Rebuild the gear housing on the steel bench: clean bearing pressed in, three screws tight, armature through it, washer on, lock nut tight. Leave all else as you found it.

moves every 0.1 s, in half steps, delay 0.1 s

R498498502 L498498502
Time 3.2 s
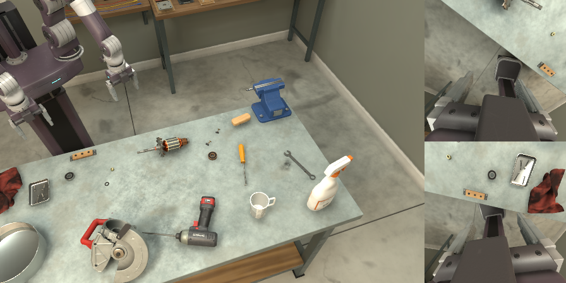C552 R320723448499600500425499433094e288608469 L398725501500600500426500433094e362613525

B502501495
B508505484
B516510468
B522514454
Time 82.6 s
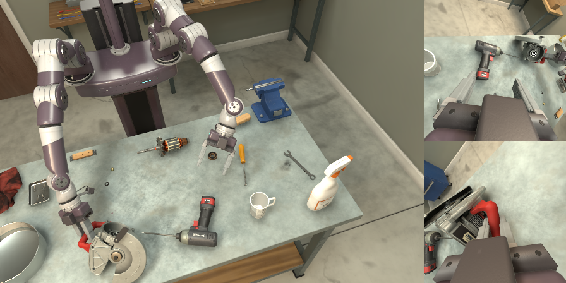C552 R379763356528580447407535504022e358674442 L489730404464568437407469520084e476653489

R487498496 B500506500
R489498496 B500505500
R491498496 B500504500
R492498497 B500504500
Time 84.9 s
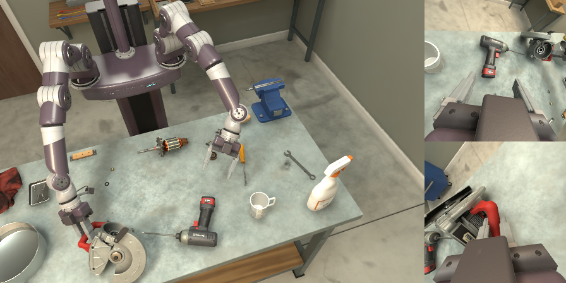C552 R378763356528580447406535504022e359675443 L492739405464568437407469520084e480662490

Re502502498 Le500508498
Re502502498 L498502502e500508498
L498504502e500512498
L500508502e500516498
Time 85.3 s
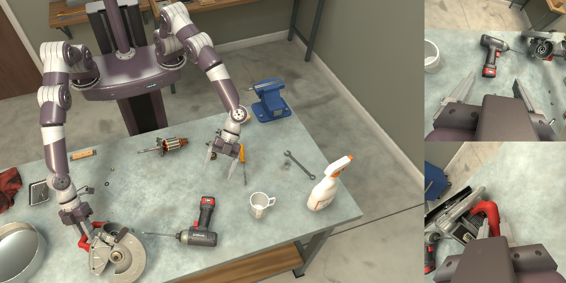C552 R378763356527580447406535504022e360675443 L492740405464568437407469520084e480663490

L499508504
hold
L500498502
hold
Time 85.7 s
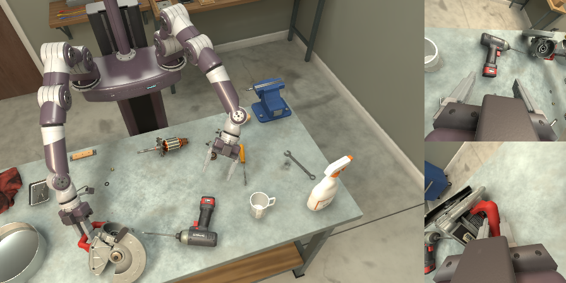C552 R378763356527580447406535504022e360676443 L492742405464568437407469520084e480665490

hold
hold
hold
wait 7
R500498502500500500500 L495504495501502496500
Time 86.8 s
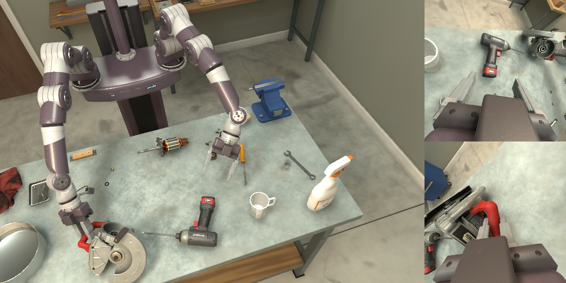C552 R378763356527580447406535504022e360676443 L492742405464568437407469520084e480665490

L488514486503502492500
L481524472506504487500
L473530459507506481500
L468536441505506474500
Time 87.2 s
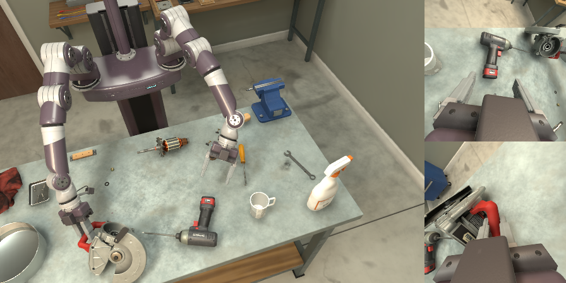C552 R378763356527580447406534504022e360676443 L490745402466572439406474521084e478667487

L466538431503506470500
L471530434501504472500
L478520443500502478500
L483512458499500484500
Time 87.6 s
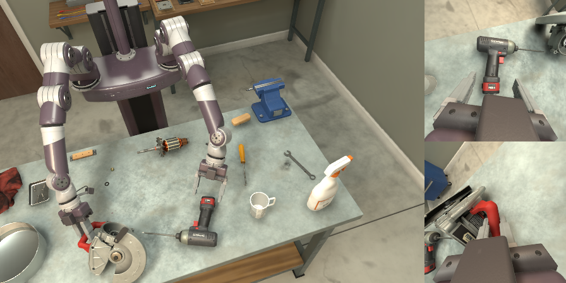C552 R378763356528580447406535504022e359676443 L483754387479580443404492525084e472673476

L490506474498500489500
L496500489
L498496498
L500498502498500500500
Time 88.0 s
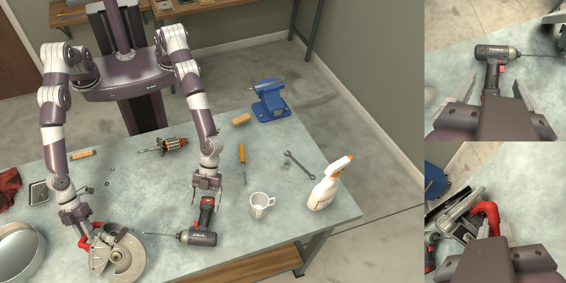C552 R378763356528580447406535504022e359676443 L481756380485581443403500526084e469677472

hold
hold
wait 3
L501498504
L503498505
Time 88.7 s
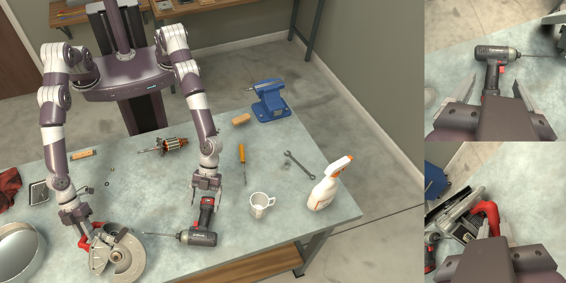C552 R378763356528580447406535504022e359676443 L481756380485580442403500526084e469677472

L503498505
hold
L502498502
hold
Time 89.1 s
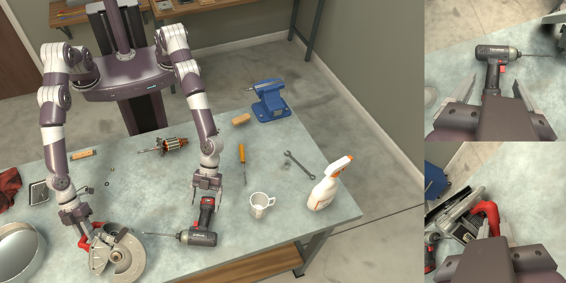C552 R378763356528580447406535504022e359676443 L481756381485580442403500526084e469677472

hold
L498504500
L496514497
L495528493
L494538489500500498500
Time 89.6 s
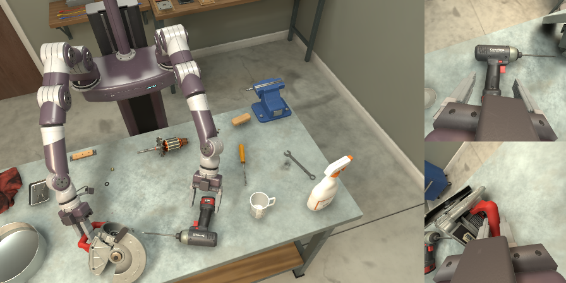C552 R378763356528580447406535504022e360676443 L481758380485580443403500526084e469681471

L495544483500498498500
L493548481
L493546481
L493538481
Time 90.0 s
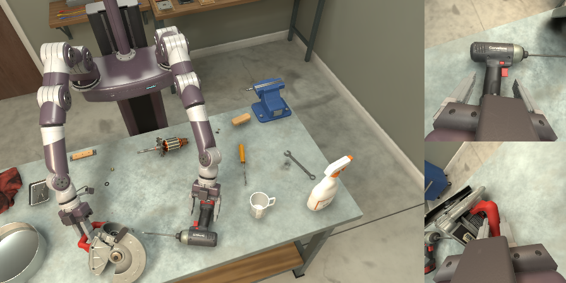C552 R378763356528581447406535504022e359676443 L480768376486581443403501525084e468689468

L495528483
L496520487
L497510493
L498506498
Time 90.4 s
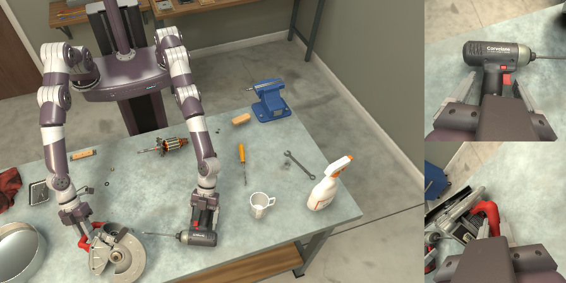C552 R378763356528581447406535504022e359676443 L479775371486581443403501525084e468701466

hold
hold
hold
L499500504500500498460
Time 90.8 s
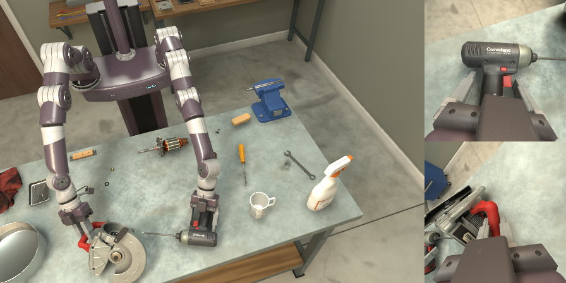C552 R378763356527581447406535504022e360676443 L478776371486581443403501525084e468703465

L499500504500500498460
L499502504500498500460
L501500504498498500490
L499500506500502500490
